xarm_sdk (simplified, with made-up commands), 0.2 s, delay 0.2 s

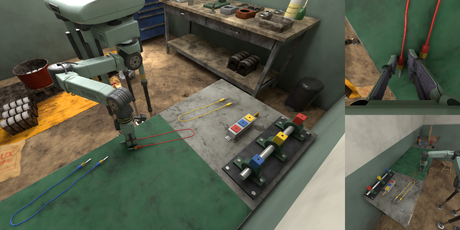R 577 -299 19, -2 -6 -100, 89 -45 1, 23. Base. Camera 1012 -448 637, -48 47 -74, 73 69 -3
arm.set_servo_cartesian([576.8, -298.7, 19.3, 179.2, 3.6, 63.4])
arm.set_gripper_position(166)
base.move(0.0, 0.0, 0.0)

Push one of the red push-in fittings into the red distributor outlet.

arm.set_servo_cartesian([574.8, -297.7, 15.7, 180.0, 3.9, 63.6])
arm.set_gripper_position(0)
base.move(-0.1, -0.1, 0.0)
